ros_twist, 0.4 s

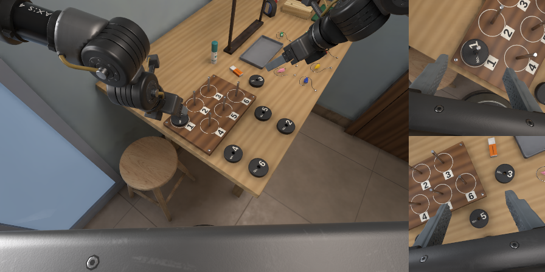R 597 -227 215, 43 36 -83, 64 -77 0, 78. L 497 88 134, 47 -18 -86, -34 -94 0, 78. Camera 118 -2 602, 51 -1 -86, -2 -100 0

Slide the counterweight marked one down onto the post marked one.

right_twist: {linear: {x: 0.000, y: 0.000, z: 0.000}, angular: {x: 0.00, y: 0.00, z: 0.00}}
right_gripper: {position: 0.078}
left_twist: {linear: {x: -0.107, y: 0.042, z: 0.139}, angular: {x: 0.00, y: 0.00, z: 0.00}}
left_gripper: {position: 0.078}
